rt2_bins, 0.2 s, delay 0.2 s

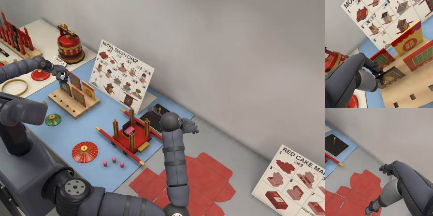R 540 -300 372, 0 0 -100, 100 0 0, 96, tips 15 -12 123, 21 106 124, 4 106 125, -13 107 122, -28 104 102. L 571 569 120, 0 0 -100, -100 1 0, 1, tips 15 -38 124, 25 -54 126, 6 -54 125, -10 -40 63, -21 -39 57. Camera -124 -687 1353, 55 41 -73, 64 -77 6

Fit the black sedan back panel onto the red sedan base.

0 128 128 128 128 128 128 0 128 128 128 128 128 128 128 128 128 128 128 128 128 128 128 127 127 150 128 128 123 255 128 128 128 128 128 128 128 128 128 128 128 127 128 128 127
